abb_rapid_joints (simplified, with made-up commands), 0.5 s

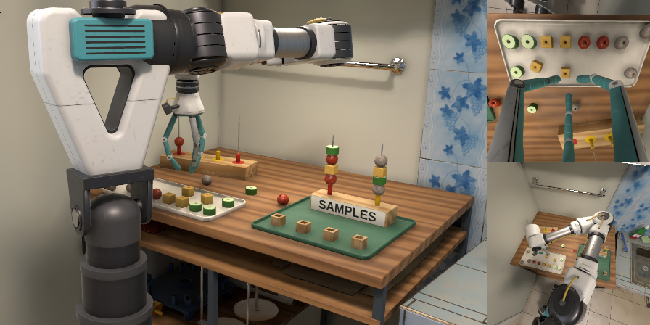R joints 73 88 -83 141 79 -83 63, 371 -373 81, 0 -1 -100, 99 -17 1, 40, tips 0 -27 200, 22 13 200, -23 13 199. Torso joints 326. Base. Camera -958 381 501, 79 -56 -26, -57 -82 2
MoveAbsJ [73.4,88.4,-82.5,140.7,79.3,-83.2,62.7], v10, fine, tool0;
g_MoveTo 39.7;
Set_thumb [0.0,-26.5,199.6];
Set_index [22.3,12.6,199.6];
Set_middle [-23.0,13.3,199.4];
Set_torso [326.5];
Set_base [0.0,0.0,0.0];

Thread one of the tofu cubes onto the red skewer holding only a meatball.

MoveAbsJ [71.8,88.7,-83.6,141.8,77.8,-81.4,63.9], v40, fine, tool0;
g_MoveTo 40.0;
Set_thumb [0.0,-26.6,199.6];
Set_index [22.5,12.9,199.7];
Set_middle [-23.3,13.6,199.5];
